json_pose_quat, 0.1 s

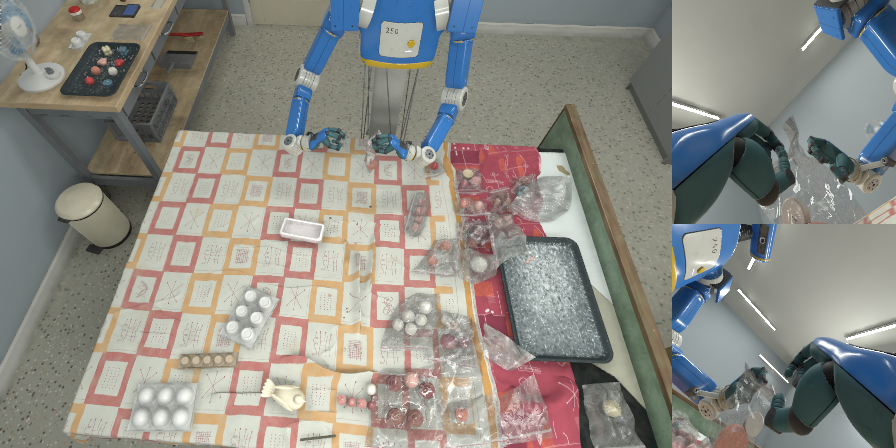R 475 -193 975, 14 96 -25, 8 24 97, 16, tips 17 25 106, 17 69 107, 6 43 75. L 492 -90 980, 9 -96 -25, -4 25 -97, 0, tips 17 -42 104, 20 -55 106, 6 -45 63. Base. Camera 1497 -142 2072, -51 -4 -86, -7 100 -1
{"right": {"position": [0.475, -0.193, 0.975], "rotation": [0.032, 0.074, 0.787, 0.612], "gripper": 0.016, "thumb": [0.017, 0.025, 0.106], "index": [0.017, 0.069, 0.107], "middle": [0.006, 0.043, 0.075]}, "left": {"position": [0.492, -0.090, 0.980], "rotation": [0.022, -0.044, 0.789, -0.612], "gripper": 0.000, "thumb": [0.017, -0.042, 0.104], "index": [0.020, -0.055, 0.106], "middle": [0.006, -0.045, 0.063]}, "base": [0.000, 0.000, 0.000]}

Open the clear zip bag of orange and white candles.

{"right": {"position": [0.478, -0.173, 0.981], "rotation": [0.012, 0.035, 0.746, 0.665], "thumb": [0.017, 0.025, 0.107], "middle": [0.006, 0.044, 0.074]}, "left": {"position": [0.486, -0.080, 0.983], "rotation": [0.012, -0.023, 0.748, -0.664], "thumb": [0.021, -0.058, 0.094], "index": [0.023, -0.040, 0.097], "middle": [0.006, -0.044, 0.063]}}
